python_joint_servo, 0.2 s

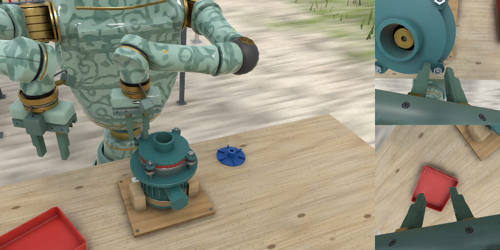R joints 117 53 -102 110 -113 108 -127, 457 -253 243, -1 0 -100, 53 85 -1, 42. L joints 92 4 -80 96 128 -125 -58, 406 -53 202, 1 0 -100, -23 -97 0, 26. Torso joints 310. Base. Camera 1072 -221 720, -74 34 -58, 39 92 4
right.servo_j([2.044, 0.926, -1.788, 1.923, -1.972, 1.893, -2.221])
right.gripper.move(0.042)
left.servo_j([1.610, 0.062, -1.395, 1.683, 2.236, -2.176, -1.005])
left.gripper.move(0.026)
torso.move(0.310)
base.move(0.000, 0.000, 0.000)

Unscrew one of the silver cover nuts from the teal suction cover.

right.servo_j([2.042, 0.926, -1.788, 1.923, -1.972, 1.891, -2.221])
left.servo_j([1.532, 0.046, -1.318, 1.687, 2.248, -2.312, -1.423])
